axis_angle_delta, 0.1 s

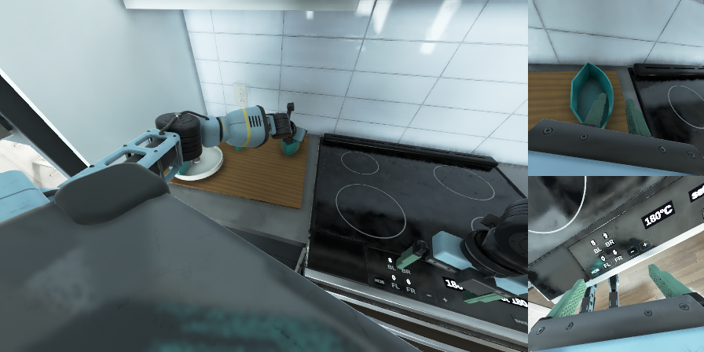R 380 -207 1015, 0 0 -100, 0 -100 0, 110. L 743 272 1020, 82 -4 -57, -4 -100 1, 35. Base. Head 32 45. Camera 92 43 1437, 60 37 -71, 53 -85 0

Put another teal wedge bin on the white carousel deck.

right position: 0.0 0.0 0.0
left position: 0.4 0.1 -0.6; gripper: 3.1
base: 0.0 0.0 0.0
head: -0.1 0.0
